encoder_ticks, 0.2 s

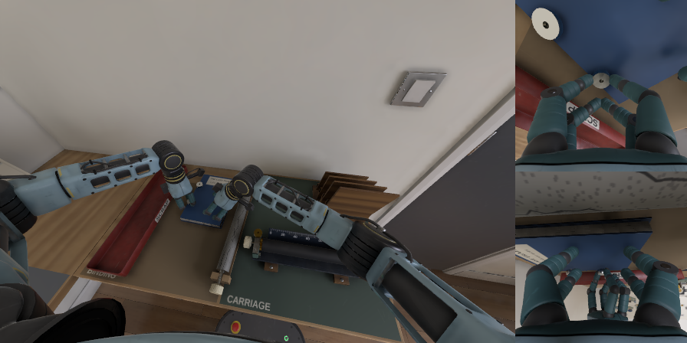R joints 52 -5 -71 72 58 -60 -109, 438 216 45, 6 59 -81, -99 11 0, 60, tips 18 -38 131, 19 38 131, -19 38 131, -19 -38 131. L joints 69 67 -86 104 77 -82 85, 434 329 38, -6 6 -100, -69 -73 -1, 19, tips 19 18 131, 19 -17 131, -19 -6 127, -19 6 127. Torso joints 687. Base. Camera 129 13 586, 67 11 -73, 16 -99 0
2638,1997,1237,2863,2709,1361,810,60,18,-38,131,19,38,131,-19,38,131,-19,-38,131,2834,2805,1073,3229,2929,1112,3014,19,19,18,131,19,-17,131,-19,-6,127,-19,6,127,687,0,0,2048

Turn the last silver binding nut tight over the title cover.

2630,1993,1232,2846,2708,1374,796,71,20,-41,131,19,47,131,-19,38,131,-19,-38,131,2855,2805,1047,3225,2911,1132,2688,4,19,3,125,19,6,121,-19,4,122,-19,-4,122,687,0,0,2048
